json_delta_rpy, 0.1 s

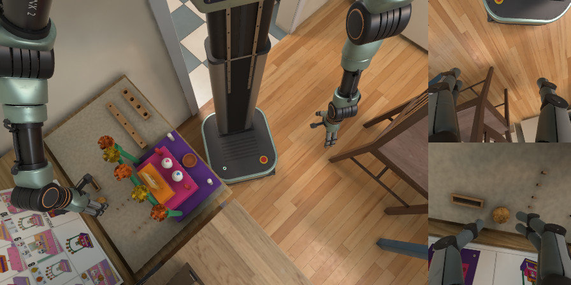R 273 -577 840, 0 0 -100, 70 71 0, 54, tips 0 -36 146, 12 35 147, -12 35 147. L 144 333 625, -3 12 -99, -100 1 4, 126, tips 0 75 145, 12 -74 147, -12 -74 147. Base. Camera 408 -146 1592, -31 0 -95, 21 98 -7

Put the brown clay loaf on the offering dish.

{"right": {"position": {"x": -0.1, "y": 0.4, "z": -7.7}}}
